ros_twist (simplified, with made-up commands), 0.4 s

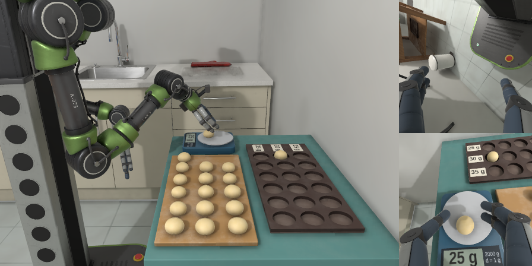R 492 48 940, 64 -4 -76, -7 -100 0, 55, tips 0 -37 145, 12 36 146, -12 36 146. L 147 129 713, 16 -63 -76, -19 74 -65, 126, tips 0 75 145, 12 -74 147, -12 -74 147. Base. Camera 383 -1051 1351, 5 93 -38, 100 -6 -2

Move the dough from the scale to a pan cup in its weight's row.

right_twist: {linear: {x: -0.003, y: -0.001, z: -0.001}, angular: {x: 0.04, y: 0.73, z: 0.01}}
right_gripper: {position: 0.056}
right_thumb: {thumb_x: 0.000, thumb_y: 0.000, thumb_z: 0.000}
right_index: {index_x: 0.000, index_y: 0.000, index_z: 0.000}
right_middle: {middle_x: 0.000, middle_y: 0.000, middle_z: 0.000}
left_twist: {linear: {x: 0.000, y: 0.000, z: 0.000}, angular: {x: 0.00, y: 0.00, z: 0.00}}
left_gripper: {position: 0.126}
left_thumb: {thumb_x: 0.000, thumb_y: 0.000, thumb_z: 0.000}
left_index: {index_x: 0.000, index_y: 0.000, index_z: 0.000}
left_middle: {middle_x: 0.000, middle_y: 0.000, middle_z: 0.000}
cmd_vel: {linear: {x: 0.000, y: 0.000}, angular: {z: 0.000}}
